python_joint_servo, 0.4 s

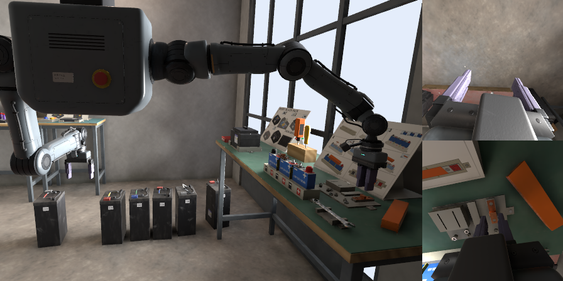R joints 48 101 -113 45 -38 46 137, 15 -880 883, 0 0 -100, -99 -15 0, 25. L joints 4 1 0 97 5 -100 -5, 454 259 751, 0 0 -100, 0 -100 0, 94. Torso joints 419. Base. Camera -770 -295 1175, 98 -7 -19, -6 -100 3
right.servo_j([0.843, 1.765, -1.974, 0.789, -0.666, 0.802, 2.396])
right.gripper.move(0.025)
left.servo_j([0.066, 0.014, 0.004, 1.686, 0.079, -1.752, -0.083])
left.gripper.move(0.094)
torso.move(0.419)
base.move(0.000, 0.000, 0.000)

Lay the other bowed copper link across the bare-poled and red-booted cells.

right.servo_j([0.952, 1.700, -2.212, 0.747, -0.486, 0.846, 2.539])
left.servo_j([0.066, 0.014, 0.003, 1.685, 0.079, -1.752, -0.082])
